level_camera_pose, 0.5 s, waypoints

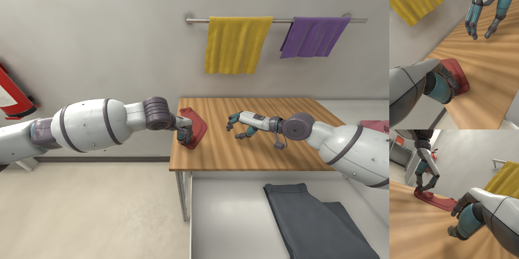R 188 452 485, -35 88 32, -66 -47 59, 30, tips 21 33 153, 30 83 155, 6 84 154. L -48 479 446, 0 100 -1, -44 -2 -90, 0, tips 23 -59 149, 32 -68 154, 6 -66 153. Base. Head 0 42. Camera 673, 0 67 74, 100 0 0
R547613371465588532434453559030t500500500i500500500m500500500 L488620362500600499456498410000t500500500i500500500m500500500 B500500500 E500500

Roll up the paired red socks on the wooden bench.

R547613371465588532434453559031t500500499i500501500 L488617363494599487457486411000t502481491i497519492m500507496 E499500
